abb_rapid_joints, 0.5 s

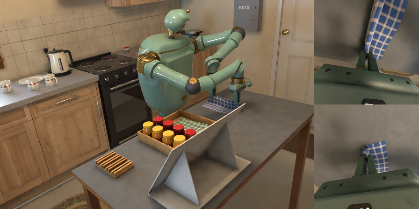R joints 79 0 -70 74 111 -128 -61, 505 38 61, 0 0 -100, -10 -99 0, 9. L joints 117 18 -117 127 112 -75 120, 335 57 59, 1 0 -100, -10 -99 0, 9. Torso joints 296. Base. Camera 1123 -1318 716, -62 67 -40, 76 65 -9
T_ROB_R: MoveAbsJ [79.5,0.3,-70.4,74.4,111.1,-128.0,-60.5], vmax, fine, tool0;
T_ROB_R: g_MoveTo 9.1;
T_ROB_L: MoveAbsJ [116.8,18.2,-116.6,127.4,111.6,-74.9,120.5], vmax, fine, tool0;
T_ROB_L: g_MoveTo 8.7;
Set_torso [295.6];
Set_base [0.0,0.0,0.0];

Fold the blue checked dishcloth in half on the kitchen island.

T_ROB_R: MoveAbsJ [77.5,-5.1,-70.3,67.4,104.9,-124.4,-64.6], vmax, fine, tool0;
T_ROB_R: g_MoveTo 7.2;
T_ROB_L: MoveAbsJ [114.6,22.6,-119.7,129.4,106.3,-74.2,119.2], vmax, fine, tool0;
T_ROB_L: g_MoveTo 6.1;
Set_base [0.0,0.2,0.0];
